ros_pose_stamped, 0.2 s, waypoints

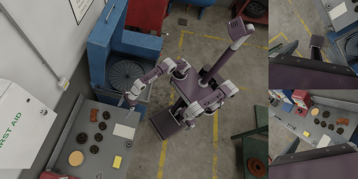R 692 -107 1416, 61 14 -78, -4 -98 -20, 109. L 390 188 1487, 0 0 -100, 0 -100 0, 110. Camera 843 255 2526, -25 -38 -89, -86 51 3
right_pose: {position: {x: 0.6920, y: -0.1074, z: 1.4160}, orientation: {x: -0.943, y: 0.050, z: -0.316, w: 0.089}}
right_gripper: {position: 0.1087}
left_pose: {position: {x: 0.3897, y: 0.1875, z: 1.4871}, orientation: {x: -1.000, y: 0.000, z: 0.001, w: 0.000}}
left_gripper: {position: 0.1100}

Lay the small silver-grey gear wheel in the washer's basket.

right_pose: {position: {x: 0.6951, y: -0.0619, z: 1.3860}, orientation: {x: -0.947, y: -0.011, z: -0.311, w: 0.083}}
left_pose: {position: {x: 0.3896, y: 0.1873, z: 1.4871}, orientation: {x: -1.000, y: 0.000, z: 0.000, w: 0.000}}
